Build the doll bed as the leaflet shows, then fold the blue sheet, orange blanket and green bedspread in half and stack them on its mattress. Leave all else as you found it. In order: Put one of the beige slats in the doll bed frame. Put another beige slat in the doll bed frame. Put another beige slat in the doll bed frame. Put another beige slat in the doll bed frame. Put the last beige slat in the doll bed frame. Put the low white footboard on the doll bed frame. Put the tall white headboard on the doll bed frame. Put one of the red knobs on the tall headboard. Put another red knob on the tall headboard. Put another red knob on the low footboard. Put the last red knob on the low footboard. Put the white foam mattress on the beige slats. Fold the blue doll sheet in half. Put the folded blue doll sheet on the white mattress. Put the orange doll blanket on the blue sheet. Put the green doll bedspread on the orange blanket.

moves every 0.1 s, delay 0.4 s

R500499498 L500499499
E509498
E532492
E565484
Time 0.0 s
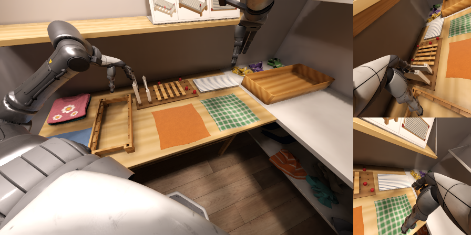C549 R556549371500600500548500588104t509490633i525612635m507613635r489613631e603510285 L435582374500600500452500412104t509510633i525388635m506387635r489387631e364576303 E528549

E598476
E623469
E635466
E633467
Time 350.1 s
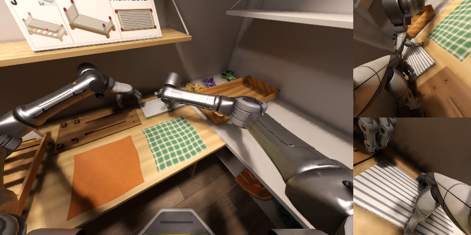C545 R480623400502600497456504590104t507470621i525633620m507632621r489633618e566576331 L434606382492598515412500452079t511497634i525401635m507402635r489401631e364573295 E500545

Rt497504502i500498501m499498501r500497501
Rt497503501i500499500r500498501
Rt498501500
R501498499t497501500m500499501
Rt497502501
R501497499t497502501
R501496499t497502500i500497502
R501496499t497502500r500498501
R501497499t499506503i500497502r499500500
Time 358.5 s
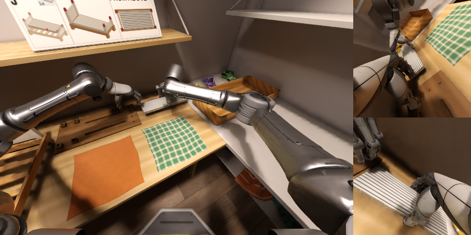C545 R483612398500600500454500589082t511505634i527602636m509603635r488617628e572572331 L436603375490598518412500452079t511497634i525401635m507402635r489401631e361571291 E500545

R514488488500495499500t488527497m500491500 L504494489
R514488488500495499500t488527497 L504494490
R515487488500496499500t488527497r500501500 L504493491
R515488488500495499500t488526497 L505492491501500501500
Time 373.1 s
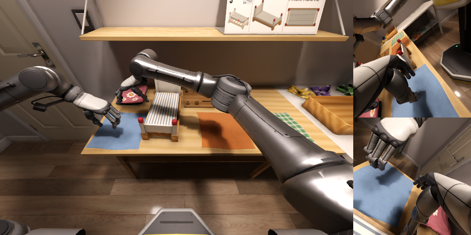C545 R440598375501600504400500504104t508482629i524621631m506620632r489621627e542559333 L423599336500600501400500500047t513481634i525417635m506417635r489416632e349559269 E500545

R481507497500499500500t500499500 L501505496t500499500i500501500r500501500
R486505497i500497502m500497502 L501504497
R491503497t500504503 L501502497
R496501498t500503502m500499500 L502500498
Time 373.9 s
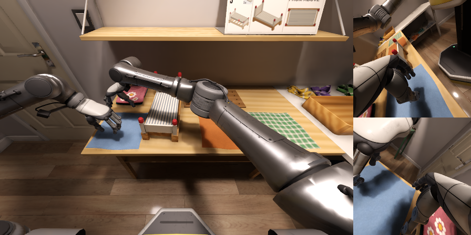C545 R425604374500600505400500502104t508487631i524613635m506613636r489614631e525560329 L424604334500600500400500502044t514479634i525419635m506418635r489418632e348560267 E500545

Rm500502500
hold
R502498498
hold
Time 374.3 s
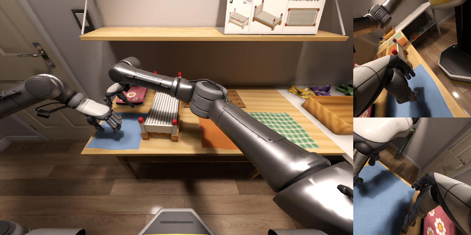C545 R424604374500600505400500502099t509494634i524608636m506610636r489614631e525560329 L424604334500600500400500502044t514479634i525419635m506418635r489418632e348560267 E500545

hold
hold
hold
hold
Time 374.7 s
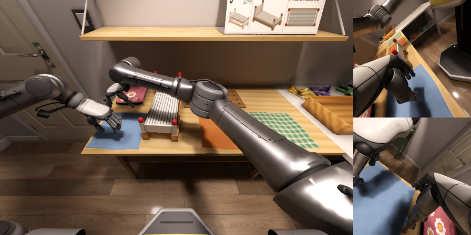C545 R425604374500600505400500502104t509490633i524613635m506613636r489614631e526560329 L424604334500600500400500502044t514479634i525419635m506418635r489418632e348560267 E500545

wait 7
R501500499t501504501i500495501m500496500r500495500 L501500499
R501501499t500506501i500496501m500499500r500493500 L501502499
R501504499t500515503i500492502m500496500r500493500 L501504499
R501505499t500502500i500498500m500499500r500498500 L501505499
R501506498t500502499i500497499m500496499r499497501 L501506499500501500500
R502507498t500499499i501497499m500494500r499494500e499502499 L501507499
R502507499t500501499m500491500r500494500 L501507499
R501506499t501503500i500495500m500494500r500495500 L501506499
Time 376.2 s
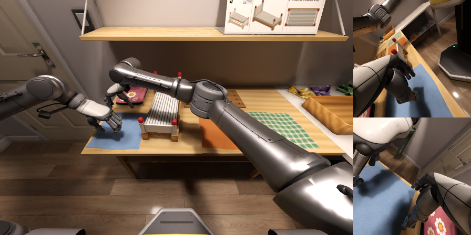C545 R425605374500600505400500502092t510499635i524606636m506610636r489607631e525561329 L424605334500600500400500502044t514479634i525419635m506418635r489418632e348561267 E500545

R501507498i500495500m500495500r500495500 L501506499
R501507498t501505500i500495500m500495500r500494500 L501507499
R501506499i500495500m500495500r500495500 L501507499
R501506499t501505500i500495500m500495500r500495500 L500507499
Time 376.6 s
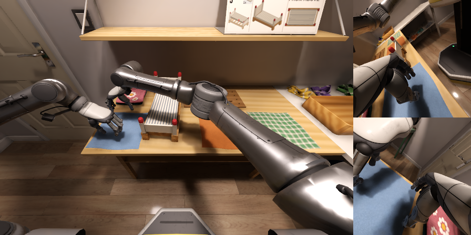C545 R425608374500600505400500502087t510500634i525603635m506602635r489601631e526562329 L424609334500600500400500502044t514479634i525419635m506418635r489418632e348563267 E500545

R502507499499501500500t501504500i500495500m500495500r500495500 L500507499
R502507499t501505500i500495500m500495500r500495500 L501506499
R502507499500500500500i500495500m500495500r500495500 L501506499
R502507499t501505500i500495500m500495500r500495500 L501507499
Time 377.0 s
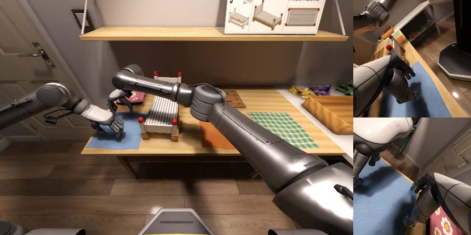C545 R425612374500600505400500502075t511505634i525596635m506596635r489595631e525564328 L424612334500600500400500502044t514479634i525419635m506418635r489418632e349565267 E500545

R501506499t501504500i500495500m500495500r500495500 L501507499
R501506499t501505500i500495500m500495500r500495500 L501507499
R501506498t501504500i500495500m500495500r500495500e497499499 L501506499
R501505498t501504500i500495500m500495500e498498499 L501505499
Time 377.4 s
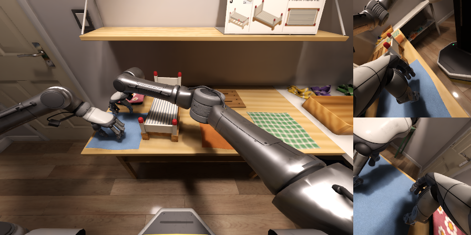C545 R425616374500600504400500503064t512510634i525590635m506590635r489589631e525566328 L424615334500600500400500502044t514479634i525419635m506418635r489418632e349567267 E500545

R502503499t501504500e496497500 L501504499
R501502499t501504500e496496499 L501503499
R501500499t500502500i500498500e496497499
Rt501510499i500494499m500496499
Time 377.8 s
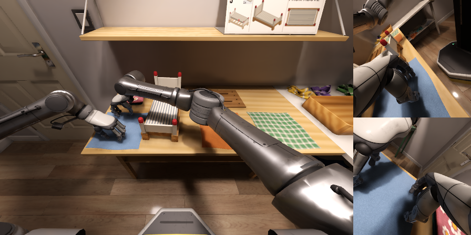C545 R425619374500600504400500503053t513515634i525584635m506584635r489583631e525567328 L424619334500600500400500502044t514479634i525419635m506418635r489418632e349569267 E500545

Rt500502500i500501500m501500500
Ri500502500
hold
R501501498 L501500499
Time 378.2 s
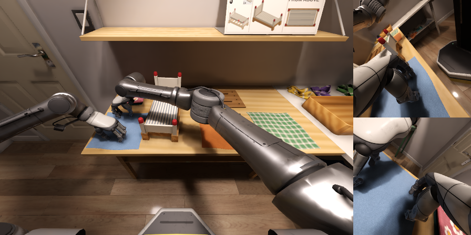C545 R425620374500600504400500503046t513519634i525580635m506582635r489582631e525566328 L424621334500600500400500502044t514479634i525419635m506418635r489418632e349569267 E500545

R501502499 L501502499
R501502499 L501503499
R501502499 L501503499
R502502499 L501503499
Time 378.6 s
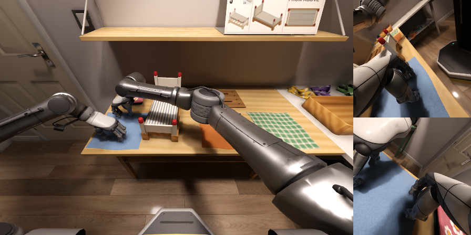C545 R425620374500600504400500503044t514521634i525581635m507581635r489582631e525566328 L424620334500600500400500502044t514479634i525419635m506418635r489418632e349569267 E500545

R502501499 L500503499
R501502499
hold
R501502499 Li500499500
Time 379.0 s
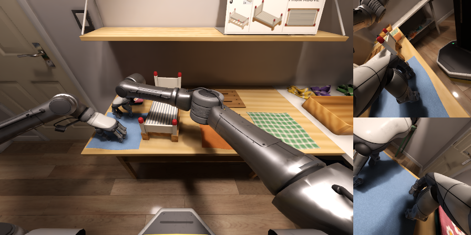C545 R425622374500600504400500503044t514521634i525581635m507581635r489582631e525567328 L424622334500600500400500502044t514479634i525419635m506419635r489418632e349570267 E500545

Rt500501500i500499500m500498500r500499500 Lt500499500i500501500m500501500r500502500
Rt500505500i500498500r500496500 Lt500495500i500503500r500504500
Rt501519497i499490499m499495499r500495500 Lt501481496i499510498m500505499r500505500
Rt503532491i499483496m499492497r500495500 Lt503468491i498518496m500509498r500504500
Rt503533489i499480495m499490497r500496500 L501502499t503467489i498519495m500511497r500504500
Rt501520492m500491498r500494500 Lt501479493i499513497m500509499r500505500
